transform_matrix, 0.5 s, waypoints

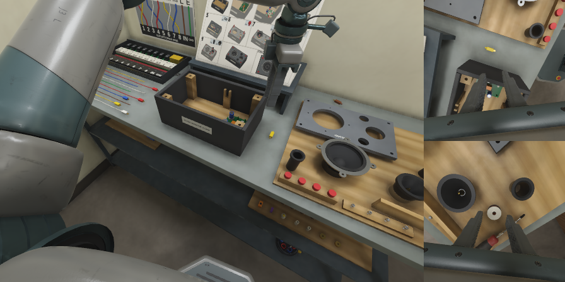R 548 -498 871, 0 0 -100, 58 -82 0, 52. L 621 20 980, 0 0 -100, -95 -31 0, 35. Base. Camera 128 24 1329, 60 22 -77, 34 -94 0
right matrix: 0.816 0.578 -0.001 0.548 0.578 -0.816 -0.001 -0.498 -0.001 0.000 -1.000 0.871; gripper: 0.052
left matrix: 0.307 -0.952 0.000 0.621 -0.952 -0.307 0.003 0.020 -0.003 -0.001 -1.000 0.980; gripper: 0.035
base: 0.000 0.000 0.000

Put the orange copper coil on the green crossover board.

right matrix: 0.816 0.578 0.001 0.548 0.578 -0.816 0.000 -0.497 0.001 0.000 -1.000 0.828
left matrix: 0.307 -0.952 0.000 0.621 -0.952 -0.307 0.004 0.020 -0.004 -0.001 -1.000 0.980
